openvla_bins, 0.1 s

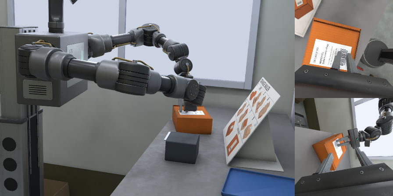R 169 5 1542, -3 9 100, 4 -100 9, 70. L 170 54 1699, -1 98 -22, -100 -1 -2, 18. Base. Camera 500, 4 -98 -22

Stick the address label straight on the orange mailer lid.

128 128 128 128 128 128 162 128 129 128 128 128 128 41 128 128 128
